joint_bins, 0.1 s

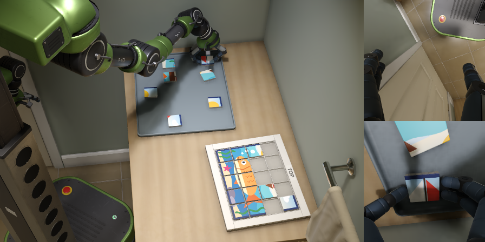R joints -1 39 43 -37 -63 -111, 719 -270 813, 0 0 -100, -55 84 0, 50, tips 0 -34 132, 12 33 133, -12 33 133. L joints 4 -44 124 0 -108 -1, 157 226 763, 21 1 -98, -98 -5 -21, 126, tips 0 75 145, 12 -74 147, -12 -74 147. Torso joints 649. Base. Camera -559 -908 2253, 53 31 -79, 51 -86 0

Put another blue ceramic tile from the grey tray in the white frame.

128 128 128 128 128 128 99 128 130 127 128 126 127 128 126 127 128 128 128 128 128 128 255 128 128 128 128 128 128 128 128 128 128 128 128 128
